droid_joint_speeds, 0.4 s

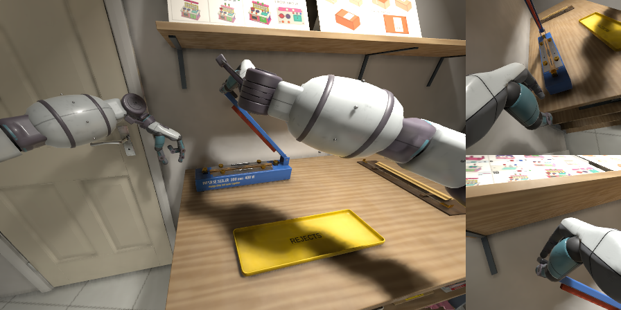R joints 128 22 -74 104 9 -61 124, 854 189 431, 60 73 -32, 74 -36 57, 9, tips 21 35 154, 24 74 154, 9 55 83. L joints -45 115 87 81 120 -71 -38, 790 424 131, -12 -5 -99, -60 80 3, 24, tips 21 -28 153, 22 -89 155, 9 -55 93. Torso joints 287. Base. Head 14 26. Camera 265 22 447, 87 22 -44, 24 -97 0

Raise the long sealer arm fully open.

[-0.15, 0.17, 0.33, -0.12, 0.09, 0.27, 0.34, 1.00, 0.000, 0.008, -0.002, 0.000, -0.004, 0.000, 0.000, -0.001, -0.007, 0.00, 0.00, 0.00, 0.00, 0.00, 0.00, 0.00, 0.80, 0.000, 0.000, 0.000, 0.000, 0.000, 0.000, 0.000, 0.000, 0.000, 0.000, 0.000, 0.000, 0.000, 0.00, 0.00]
